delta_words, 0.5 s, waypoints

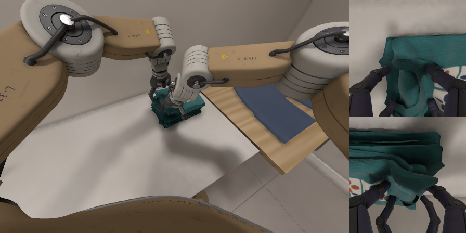R -24 406 381, -24 84 49, -88 2 -47, 61, tips 0 -40 146, 0 38 147. L -64 406 444, -4 98 17, 88 -4 47, 62, tips 0 40 146, 0 -38 147. Base. Head 6 52. Camera 494, 0 79 62, 100 0 0

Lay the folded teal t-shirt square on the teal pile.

R left 5 down 1 near 3 tipaway 0 open 1t500500500i500502500 L left 6 down 1 near 3 tipaway 0 open 5t500504500i500499500 B500500500 E500500
